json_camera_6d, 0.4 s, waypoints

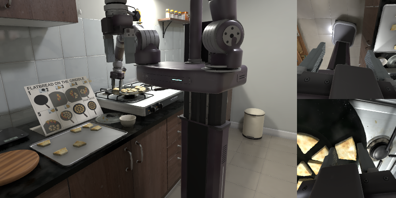R -239 -83 1509, -8 95 30, -95 -16 27, 49. L -89 -124 621, 4 96 26, -67 -17 72, 94. Base. Camera 464, -4 -96 -26
{"right": {"position": [-0.239, -0.083, 1.509], "rotation": [-0.305, 0.261, -0.916, -0.949, -0.163, 0.270], "gripper": 0.049}, "left": {"position": [-0.089, -0.124, 0.621], "rotation": [-0.737, 0.202, -0.645, -0.675, -0.168, 0.719], "gripper": 0.094}, "base": [0.000, 0.000, 0.000]}

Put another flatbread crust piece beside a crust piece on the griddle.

{"right": {"position": [-0.244, -0.108, 1.474], "rotation": [-0.325, 0.261, -0.909, -0.945, -0.134, 0.299], "gripper": 0.049}, "left": {"position": [-0.089, -0.125, 0.621], "rotation": [-0.737, 0.202, -0.645, -0.675, -0.169, 0.719], "gripper": 0.094}, "base": [0.000, 0.000, 0.000]}
